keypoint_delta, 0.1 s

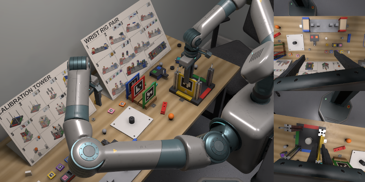R 229 1153 1207, 0 100 0, -63 0 -78, 18. L -222 1017 870, 0 100 0, -51 0 -86, 128. Base. Camera 1275, -2 71 70, 100 3 0

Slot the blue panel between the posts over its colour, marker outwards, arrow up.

R499487500 L500500500 B500500500
